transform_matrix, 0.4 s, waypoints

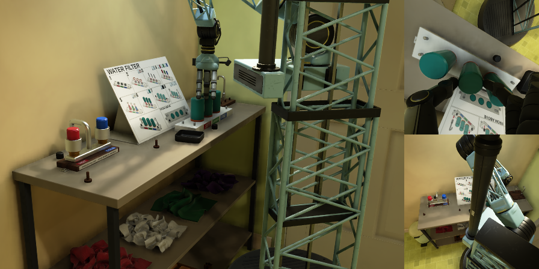R 468 251 982, -2 1 -100, -96 28 2, 53, tips 0 -41 175, 30 122 159, 0 35 178, -30 123 158. Camera -1373 762 1400, 92 -25 -30, -25 -97 3
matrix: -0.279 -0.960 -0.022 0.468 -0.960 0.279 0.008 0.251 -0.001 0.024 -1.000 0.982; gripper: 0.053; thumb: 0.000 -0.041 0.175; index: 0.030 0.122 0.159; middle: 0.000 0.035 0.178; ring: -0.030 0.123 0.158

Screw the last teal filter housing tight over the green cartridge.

matrix: -0.048 -0.999 -0.024 0.468 -0.999 0.048 0.001 0.251 0.000 0.024 -1.000 0.991; gripper: 0.057; thumb: 0.000 -0.044 0.175; index: 0.030 0.123 0.159; middle: 0.000 0.038 0.178; ring: -0.030 0.122 0.159
